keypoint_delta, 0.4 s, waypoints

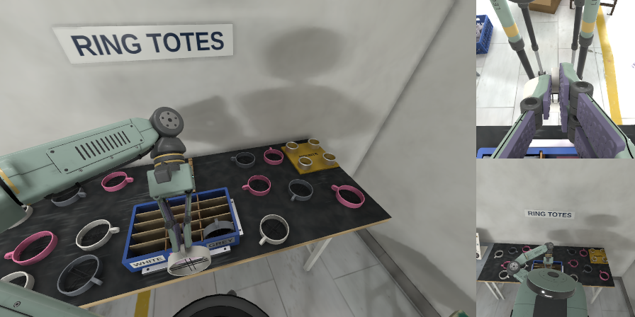R -113 358 172, 23 61 -76, -97 5 -25, 7. Base. Head -13 40. Camera 550, 0 64 77, 100 0 0

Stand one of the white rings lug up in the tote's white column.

R500500500493500498507499502 B522531500
